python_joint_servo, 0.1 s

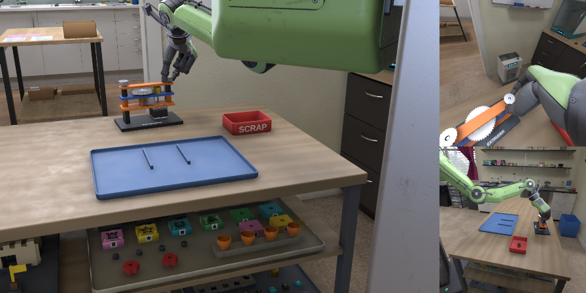R joints 39 31 63 -77 81, 641 -501 986, 39 12 -91, 6 -99 -11, 14, tips 15 26 125, 16 66 125, 6 45 63, -10 43 56. Torso joints 785. Base. Camera -136 445 1245, 51 -78 -36, -84 -54 -1
arm.servo_j([0.681, 0.536, 1.108, -1.339, 1.416])
arm.gripper.move(0.014)
arm.move_thumb(0.015, 0.026, 0.125)
arm.move_index(0.016, 0.066, 0.125)
arm.move_middle(0.006, 0.045, 0.063)
arm.move_ring(-0.010, 0.043, 0.056)
torso.move(0.785)
base.move(0.000, 0.000, 0.000)

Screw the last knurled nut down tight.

arm.servo_j([0.833, 0.518, 0.905, -1.352, 0.985])
arm.gripper.move(0.018)
arm.move_thumb(0.015, 0.024, 0.124)
arm.move_index(0.016, 0.069, 0.125)
